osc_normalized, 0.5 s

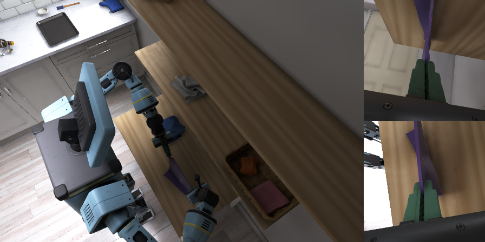R 348 -317 1005, -7 51 -86, 100 3 -6, 3. L 350 -81 992, -6 -73 -68, 100 -9 0, 2. Base. Camera 158 -553 2236, 26 43 -87, 85 -53 -1

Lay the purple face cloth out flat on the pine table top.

[0.263, 0.000, -0.331, 0.013, -0.040, -0.004, 1.00, 0.256, 0.007, -0.315, 0.038, -0.038, 0.018, 1.00, 0.000, 0.000, 0.000]
